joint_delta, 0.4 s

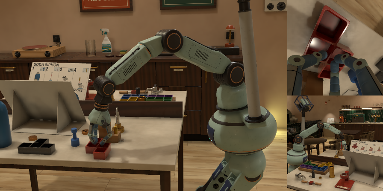R joints -26 48 69 -14 47 44, 600 274 900, 21 -3 -98, 96 -16 22, 12, tips 0 -27 147, 7 3 146, -7 3 146. Torso joints 274. Base. Camera 353 1673 1493, 2 -96 -27, -100 -1 -4

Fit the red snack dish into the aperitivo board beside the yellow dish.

R501510499500492503498i499500499m502500499 B500500500
